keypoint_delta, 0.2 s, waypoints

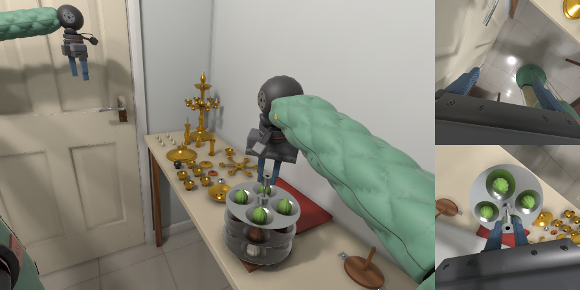R 142 300 498, 5 99 16, -95 0 30, 22. L -557 164 999, 0 100 0, 73 0 -68, 110. Base. Camera 521, 3 40 91, 100 -6 0

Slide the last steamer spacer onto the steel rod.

R500516499479500508521500495 L500500499500500501500499501 B500500500
